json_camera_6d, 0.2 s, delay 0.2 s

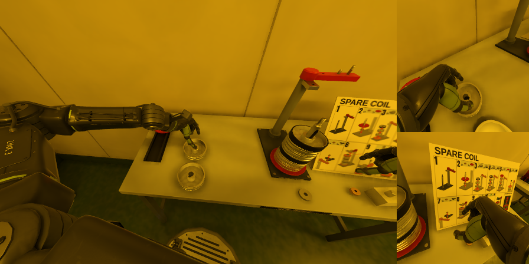R 538 104 431, -21 39 89, 71 -57 42, 29, tips 15 16 124, 15 77 126, 6 43 74, -10 41 66, -22 40 59. L -12 26 568, 41 73 55, -30 68 -67, 40, tips 15 -9 125, 15 -84 126, 6 -44 75, -10 -40 66, -21 -39 60. Base. Head 17 45. Camera 515, 0 -70 -71
{"right": {"position": [0.538, 0.104, 0.431], "rotation": [-0.672, -0.723, 0.159, 0.709, -0.567, 0.419], "gripper": 0.029, "thumb": [0.015, 0.016, 0.124], "index": [0.015, 0.077, 0.126], "middle": [0.006, 0.043, 0.074], "ring": [-0.010, 0.041, 0.066], "little": [-0.022, 0.040, 0.059]}, "left": {"position": [-0.012, 0.026, 0.568], "rotation": [0.862, -0.109, -0.496, -0.301, 0.678, -0.671], "gripper": 0.040, "thumb": [0.015, -0.009, 0.125], "index": [0.015, -0.084, 0.126], "middle": [0.006, -0.044, 0.075], "ring": [-0.010, -0.040, 0.066], "little": [-0.021, -0.039, 0.060]}, "base": [0.000, 0.000, 0.000], "head": [0.302, 0.792]}

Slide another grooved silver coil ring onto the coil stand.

{"right": {"position": [0.538, 0.104, 0.431], "rotation": [-0.672, -0.723, 0.160, 0.710, -0.567, 0.419], "gripper": 0.029, "thumb": [0.015, 0.016, 0.124], "index": [0.015, 0.077, 0.126], "middle": [0.006, 0.043, 0.073], "ring": [-0.010, 0.041, 0.067], "little": [-0.022, 0.040, 0.059]}, "left": {"position": [-0.020, 0.045, 0.590], "rotation": [0.860, -0.106, -0.498, -0.305, 0.678, -0.669], "gripper": 0.040, "thumb": [0.015, -0.009, 0.124], "index": [0.015, -0.085, 0.125], "middle": [0.007, -0.044, 0.074], "ring": [-0.010, -0.041, 0.065], "little": [-0.021, -0.039, 0.059]}, "base": [0.000, 0.000, 0.000], "head": [0.302, 0.792]}
